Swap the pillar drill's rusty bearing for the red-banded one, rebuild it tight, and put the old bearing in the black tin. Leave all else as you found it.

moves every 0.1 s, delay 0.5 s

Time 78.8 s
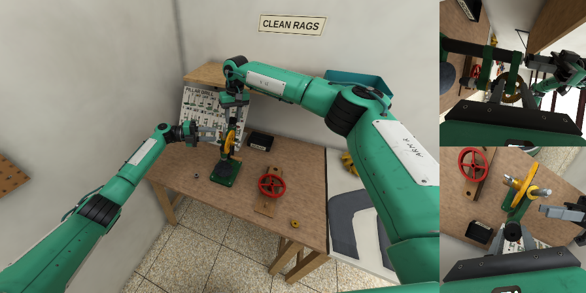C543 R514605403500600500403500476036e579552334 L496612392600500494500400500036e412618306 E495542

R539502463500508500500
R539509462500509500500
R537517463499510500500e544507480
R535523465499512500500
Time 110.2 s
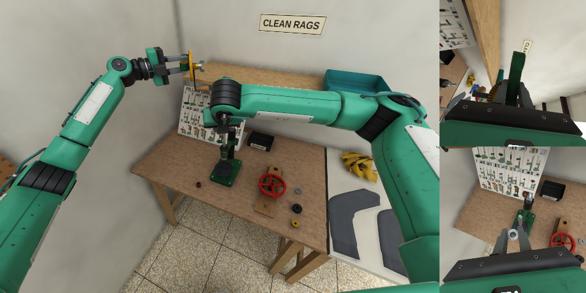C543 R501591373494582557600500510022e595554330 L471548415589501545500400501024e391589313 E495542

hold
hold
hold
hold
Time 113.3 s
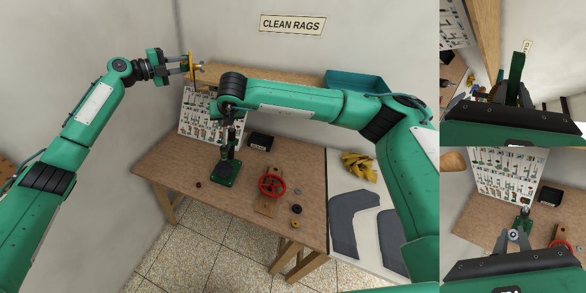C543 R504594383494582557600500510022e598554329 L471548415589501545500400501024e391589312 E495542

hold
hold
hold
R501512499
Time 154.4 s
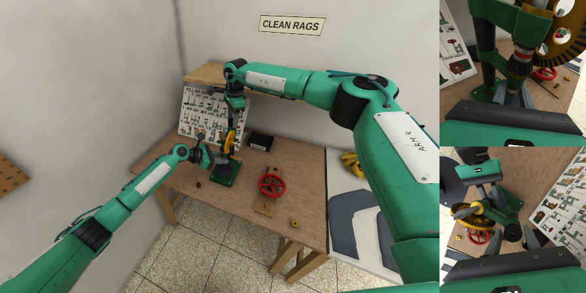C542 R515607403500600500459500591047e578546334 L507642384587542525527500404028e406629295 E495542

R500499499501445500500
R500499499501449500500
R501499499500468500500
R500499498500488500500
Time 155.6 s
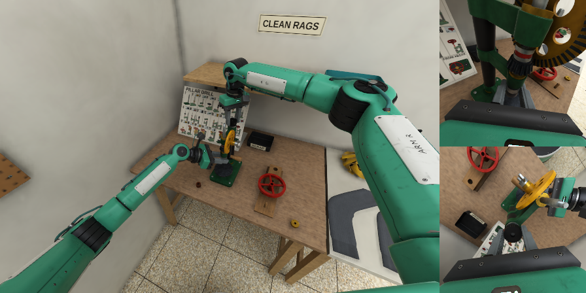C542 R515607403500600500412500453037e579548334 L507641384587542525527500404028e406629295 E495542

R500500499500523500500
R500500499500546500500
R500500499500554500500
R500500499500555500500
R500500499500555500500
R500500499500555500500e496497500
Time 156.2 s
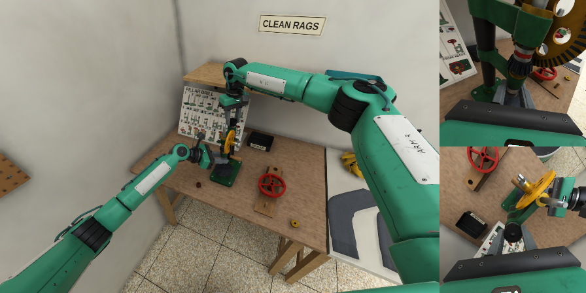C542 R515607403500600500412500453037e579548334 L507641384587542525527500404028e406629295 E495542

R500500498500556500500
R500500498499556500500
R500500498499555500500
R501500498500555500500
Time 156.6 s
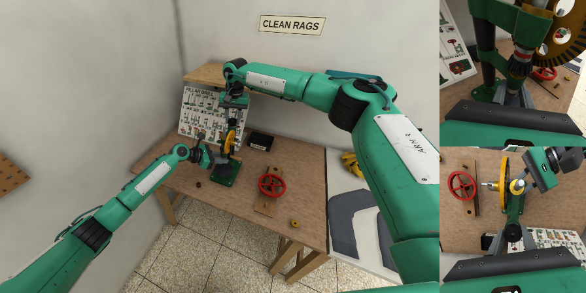C542 R514607403500600500404500526037e579548334 L507641384587542525527500404028e406629295 E495542

R501500498500555500500e496496500
R501500497499555500500
R501500497499555500500
R500500497499555500500
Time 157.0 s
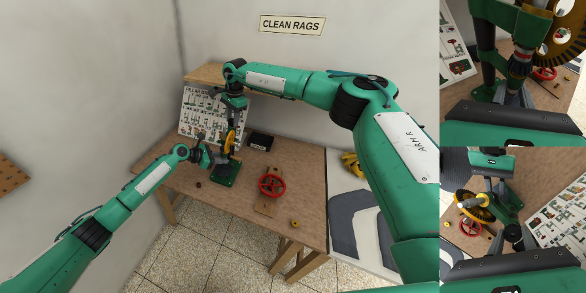C542 R514607403500600500455500589037e578546334 L507641384587542525527500404028e406629295 E495542

R500500497499555500500
R500500497500555500500
R500500496500555501500e497495500
R500500496499555501500
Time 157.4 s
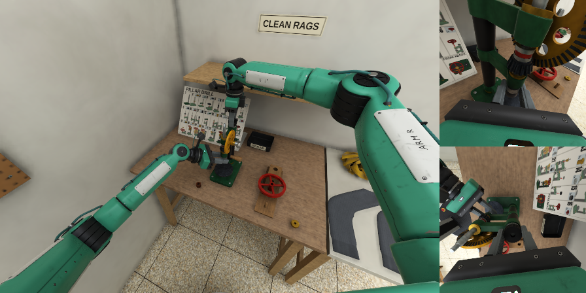C542 R514607403500600500536500593037e578544334 L507641384587542525527500404028e406629295 E495542

R500500496499555500500
R499500496499555500500
R499500496499555501500
R499500496499555501500
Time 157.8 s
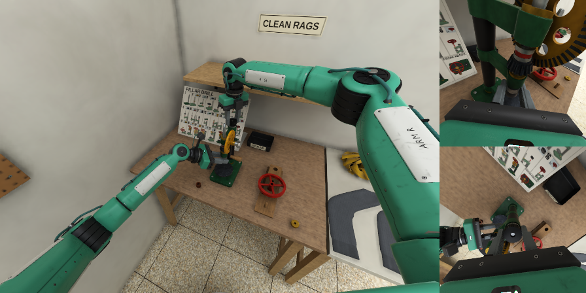C543 R515607403500600500593499536037e578542334 L507641384587542525527500404028e406629294 E495542

R499500496499555501500
R498500497499555501500
R498500497499554501500e492495500
R498500497500551501510
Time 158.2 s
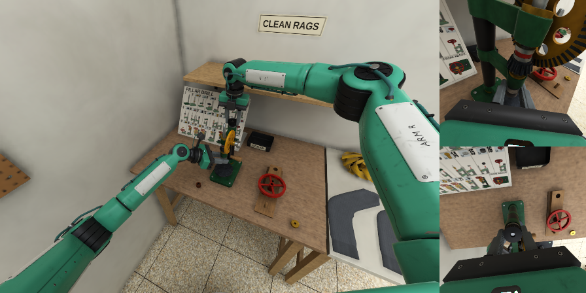C543 R515607403500600501589500455037e577539333 L507641384587542525527500404028e406629294 E495542

R498500497500532500509
R498500497499511500500
hold
hold
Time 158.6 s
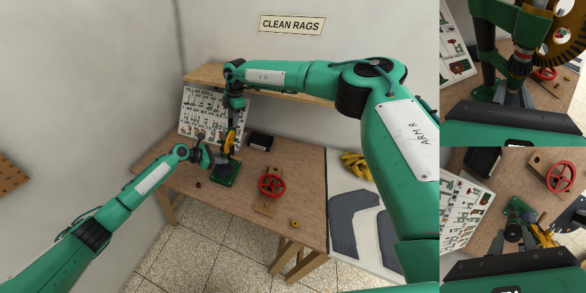C542 R515607403500600500527500404037e576537333 L507641384587542525527500404028e406629295 E495542

hold
R500499499500496500500
R500499499500477500500
R500499499500456500500
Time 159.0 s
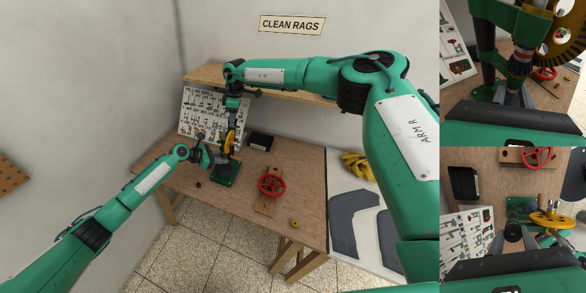C542 R515607403500600500478500403037e575535332 L507641384587542525527500404028e406629295 E495542

R501499499500447501500
R501499499501445501500
R501499499501445500500
R500499499500445500500
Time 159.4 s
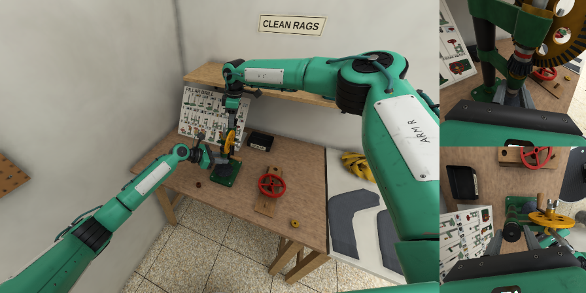C542 R514608402500600500480500402046e575535333 L507641384587542525527500404028e406629295 E495542

R499499499500445500500
R500499499501444500500
R500499498501445500500e499505501
R500499499500445500500
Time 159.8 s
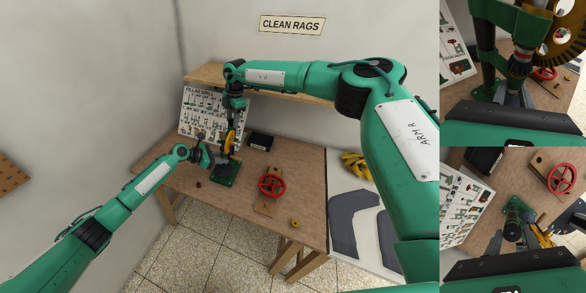C542 R515608403500600500551500414046e577538333 L507641384587542525527500404028e406629295 E495542

R500499499500445500500
R500499499500445500500
R501499499500445500500
R500499499501445500500
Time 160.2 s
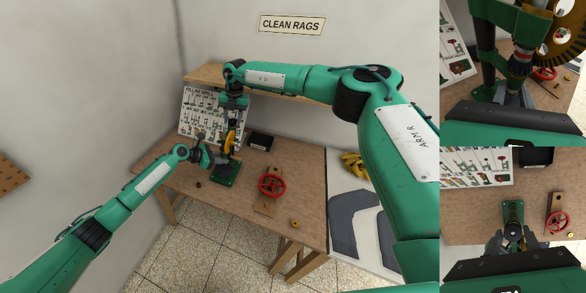C542 R514608403500600500598500481046e577541334 L507641384587542525527500404028e406629295 E495542

R500500499501445501500
R500499499500445500500e497505501
R501499499500445500500
R500499498500445500500
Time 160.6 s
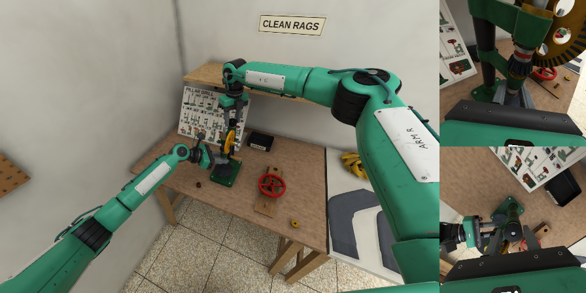C542 R514607402500600500581500559046e578543334 L507641384587542525527500404028e406629295 E495542

R500500498500446500500
R500499499500445500500
R500499499500445500500e496503501
R500499499500445500500
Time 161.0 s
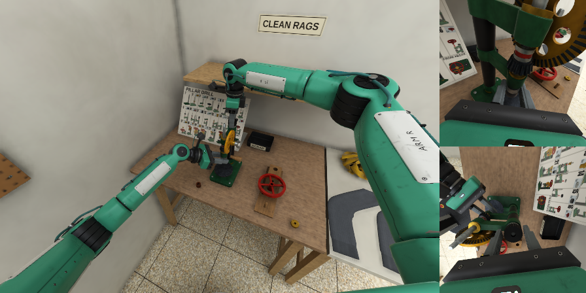C542 R514608403500600500510500599046e578545334 L507641384587542525527500404028e406629295 E495542

R500499499501445500500
R500499499501445500500
R500500499500445500500
R500500499500448500500
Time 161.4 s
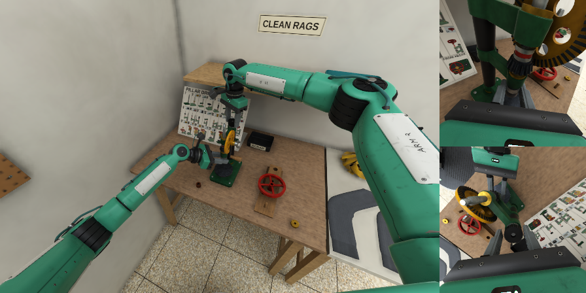C542 R514608402500600500433500574046e579547334 L507642384587542525527500404028e406629295 E495542

R500499499500468500500
R500498499500489500500
R500499498
R500499498500500500460
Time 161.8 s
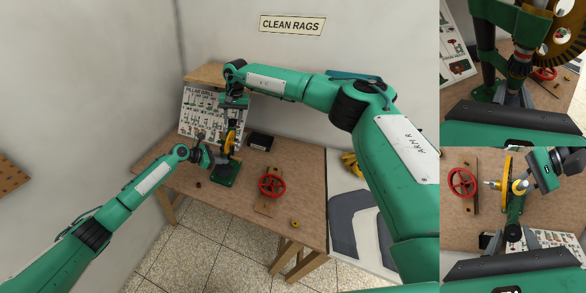C542 R514608403500600500400500501046e579548334 L507642384587542525527500404028e406629295 E495542

R500499499500500500460
R500499499500500500460
R499499499500500500490
R499499499500500500490
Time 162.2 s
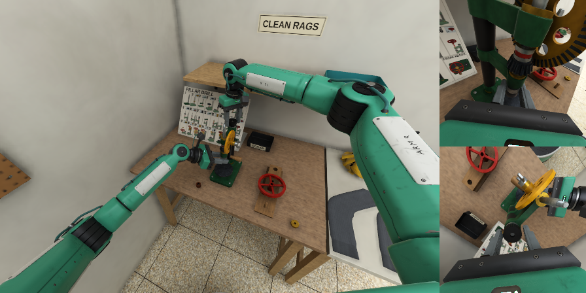C542 R514608403500600500412500453046e579550334 L507642384587542525527500404028e406629295 E495542

R499499499500500500490
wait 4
R499499499500523500500
R499499499500547500500e496497500
R499499499500555500500
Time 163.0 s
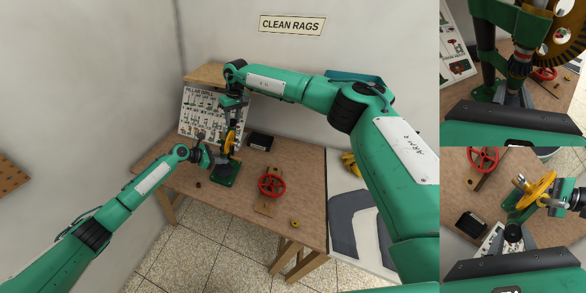C542 R514608403500600500412500453037e579550335 L507642384587542525527500404028e406629295 E495542

R500499499500555500500
R500499499500555500500
R500499499500555500500
R500499499499556500500
R500499499499555500500e494495500
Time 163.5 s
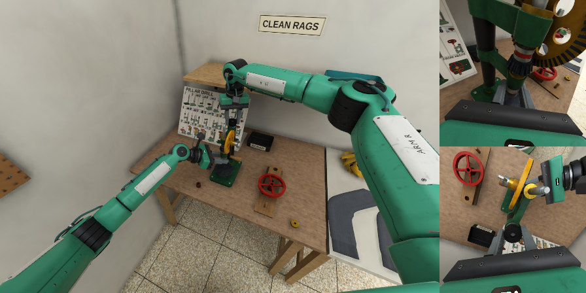C542 R514608403500600500400500495037e579549335 L507641384587542525527500404028e406629295 E495542

R501499498499555500500
R501499498499555500500
R501499498499555500500
R501499497499555500500
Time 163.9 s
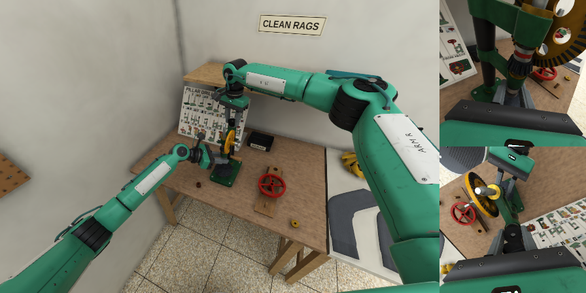C542 R514608403500600500429500571037e579547334 L507641384587542525527500404028e406629295 E495542

R501499497499555500500
R501499497499555500500
R501499497499555500500
R500499496499555500500
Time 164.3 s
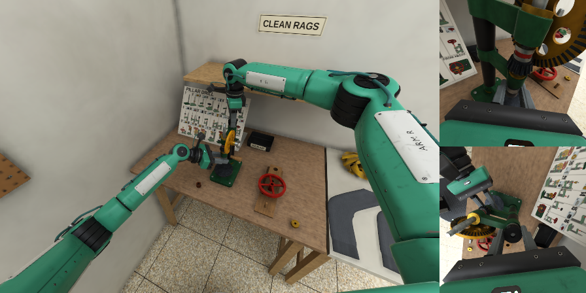C542 R514608403500600501505499600037e579545334 L507641384587542525527500404028e406629295 E495542

R500499496499556501500e495495500
R500499496499555501500
R500499496499555501500
R499499496499555501500
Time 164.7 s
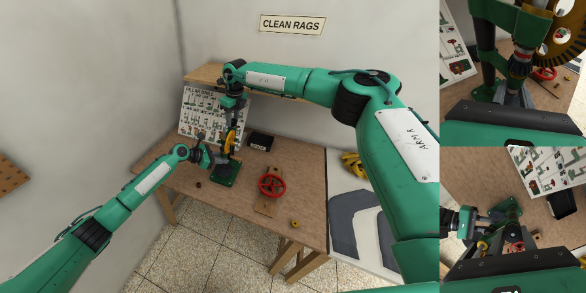C543 R514608403500600501577499563037e578544334 L507641384587542525527501404028e406629294 E495542

R499499496499555501500
R499499496499555501500
R498499496499555501500
R498499496500555501500
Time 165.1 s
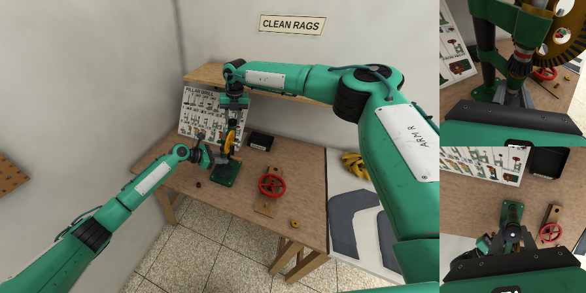C543 R515608403500600501599500485037e577541333 L507641384587542525527501404028e406629294 E495542

R498499497500555501500e493494500
R498499497500551501510
R498499497500531500509
R499499498500511500500
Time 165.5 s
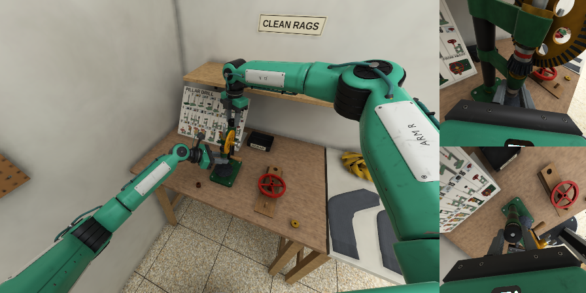C543 R515608403500600500555500417037e577539333 L507641384587542525527500404028e406629294 E495542

hold
R501499499500496500500
R500499499500476500500
R500499499500456500500
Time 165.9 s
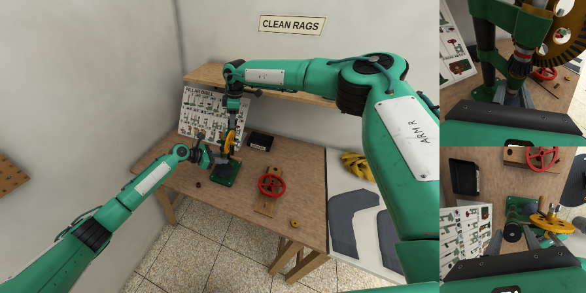C542 R514608402500600500482500402047e575536333 L507641384587542525527500404028e406629295 E495542

R501500499500447500500
R500499499500445500500
R500500499500445500500
R500499499501445500500
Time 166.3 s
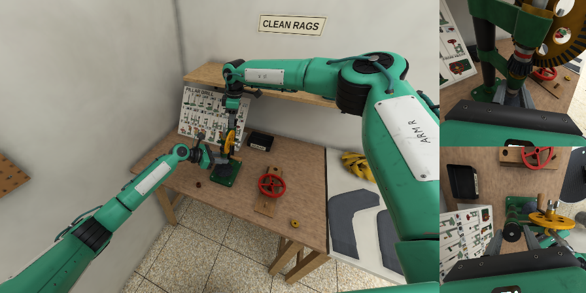C542 R514608402500600500485500401046e575535333 L507641384587542525527500404028e406629295 E495542

R500499499501445501500
R500499499500445500500
R500499498500445500500e497506502
R500499499500445500500
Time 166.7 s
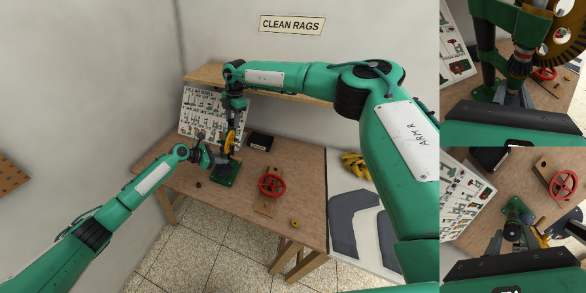C542 R514608402500600500560500420046e576539333 L507641384587542525527500404028e406629295 E495542

R500499499501445500500
R500500499500445500500
R501499499500445500500
R500499499500445500500
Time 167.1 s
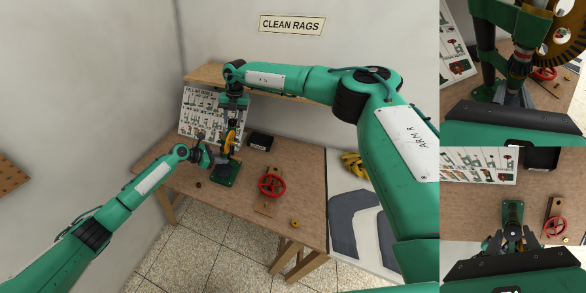C542 R514608402500600500600500490046e577542334 L507641384587542525527500404028e406629295 E495542

R500499499500445500500
R500499499500445500500e497503500
R501500498500445501500
R500499498500445501500
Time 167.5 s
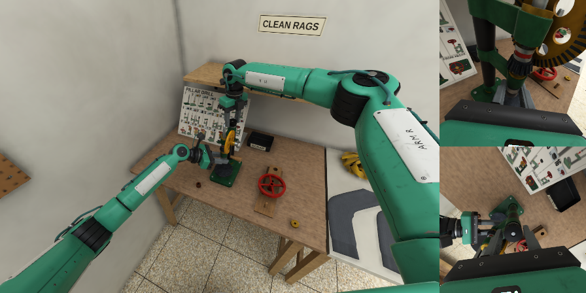C542 R514608403500600500574500567046e578544334 L507642384587542525527500404028e406629295 E495542

R500499499500445500500
R500499499501445500500
R500499499501446500500
R500499499500445500500
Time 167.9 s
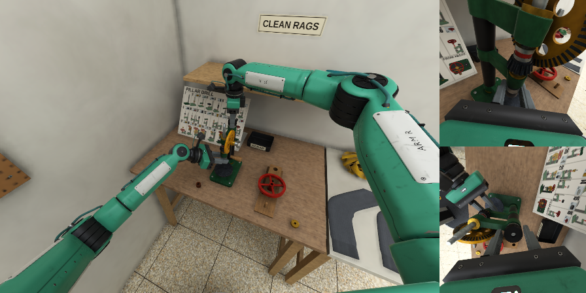C542 R514608403500600500499500600046e578545334 L507641384587542525527500404028e406629295 E495542

R500499499500445500500
R500500499500445500500e496502501
R500499499500445500500
R500499499501449500500
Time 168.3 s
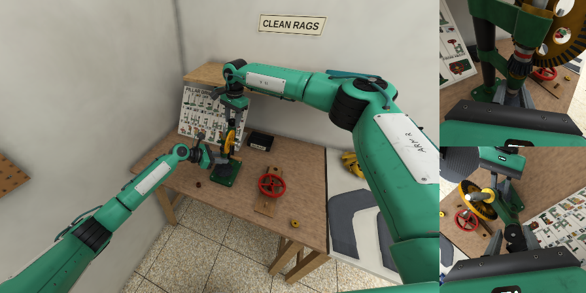C542 R514608402500600500426500567046e579547334 L507641384587542525527500404028e406629295 E495542

R500500498501468500500
hold
hold
R500499499500500500460
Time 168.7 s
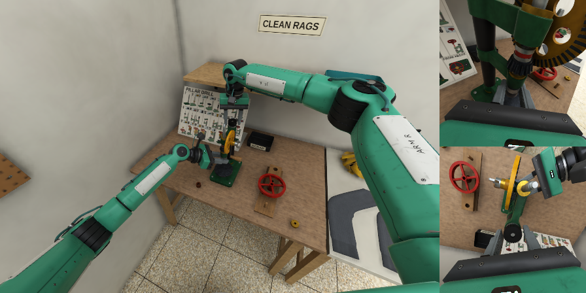C542 R514608403500600500401500490046e579549334 L507642384587542525527500404028e406629295 E495542

R500499499500500500460
R500499499500500500460
hold
hold
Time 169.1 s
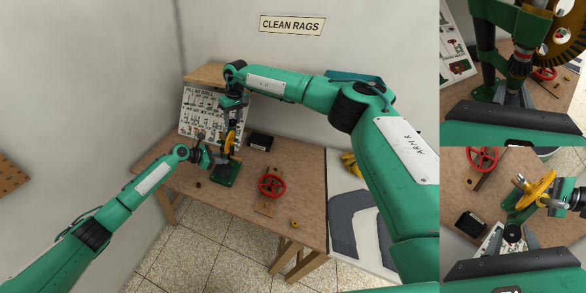C542 R514608402500600500412500453046e579549334 L507642384587542525527500404028e406629295 E495542

hold
R499499498500523500500
R499499498499547500500
R499499499499555500500
R500499499500555500500
R500499499500555500500
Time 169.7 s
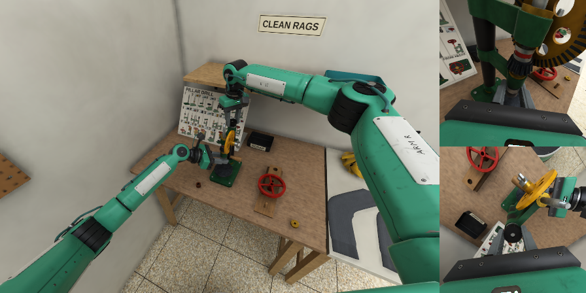C542 R514608403500600500412500453037e579549334 L507642384587542525527500404028e406629295 E495542

R500499499500555500500e495495500
R500499498500555500500
R500499498500555500500
R500499498500555500500
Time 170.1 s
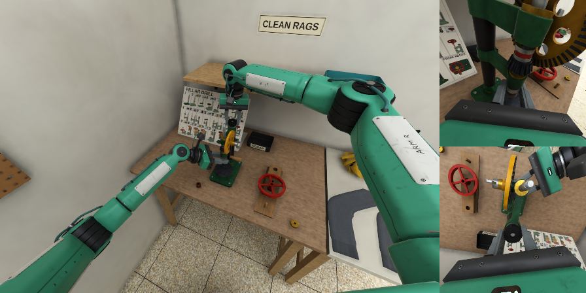C542 R514608403500600500401500516037e579549334 L507642384587542525527500404028e406629295 E495542

R500499498499556500500
R501499498499556500500
R501499497499555500500
R501499497499555500500
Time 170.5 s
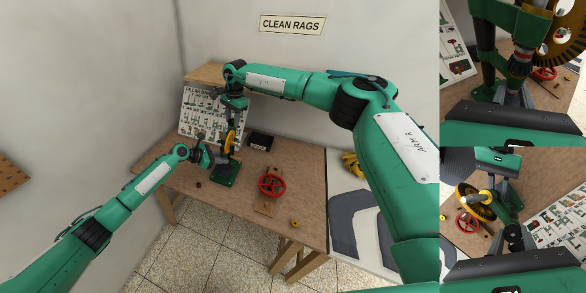C542 R514608403500600500445500584037e579547334 L507641384587542525527500404028e406629295 E495542

R500499497499555500500e494496500
R500499497499555501500
R500499497499556501500
R500499496499556501500
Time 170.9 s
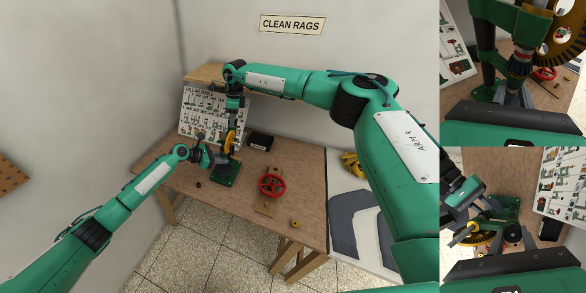C543 R514608403500600500526500597037e578545334 L507641384587542525527500404028e406629294 E495542

R500499496499556501500
R500499496499556501500
R499499496499555501500
R499499496499555501500e494495500
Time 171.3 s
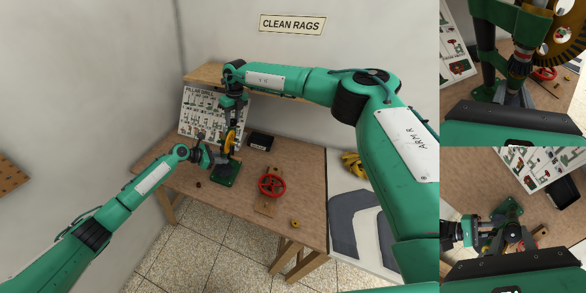C543 R514608403500600500589500546037e578543334 L507641384587542525527500404028e406629294 E495542

R499499496500556501500
R499499497500557500500
R499499497499557500500
R499499497499557500500
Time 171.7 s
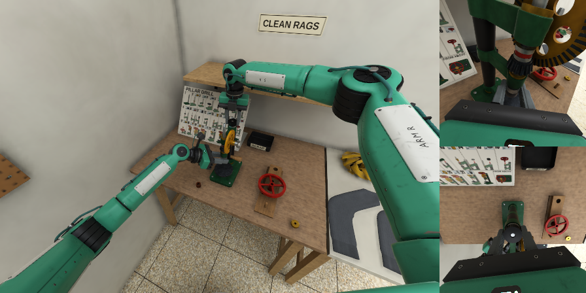C543 R515608403500600500594500466037e577541333 L507641384587542525527500404028e406629294 E495542

R500499498500553500500
R501499497500533500500
hold
hold
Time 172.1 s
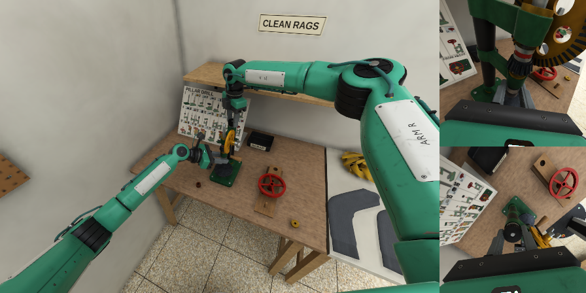C542 R514608403500600500538500408038e576538333 L507641384587542525527500404028e406629294 E495542

R501499497
R501499497499502500513
hold
R501499498500501500500
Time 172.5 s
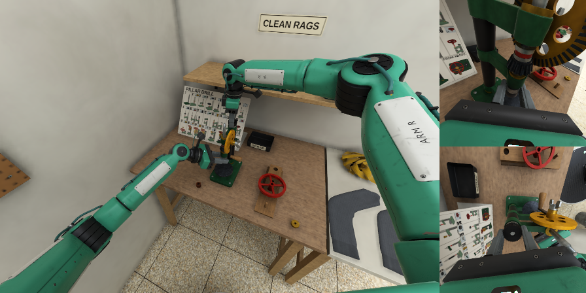C543 R514608403500600501480501402038e575536332 L507641384587542525527500404028e406629294 E495542

hold
R501498499
R500491499
R500483499
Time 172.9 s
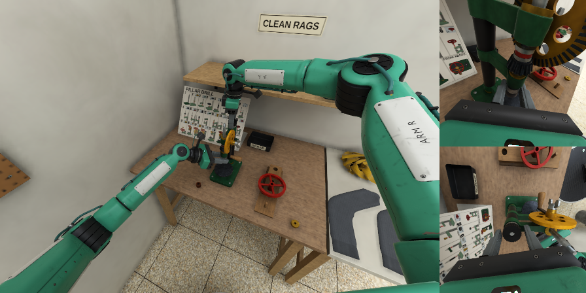C542 R514608402500600500478500402050e575536333 L507641384587542525527500404028e406629295 E495542

R503477496500498500500
R508475492500496500500
R518476483500494500500
R526482474500492500500
R532496469500489500500
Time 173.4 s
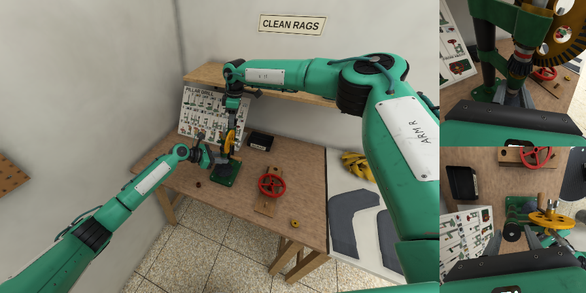C542 R514607402500600500478500402050e576535333 L507641384587542525527500404028e406629295 E495542

R533510468500487500500e541497486
R530523471500485500500
R525529474500483500504
R521532478499483500500
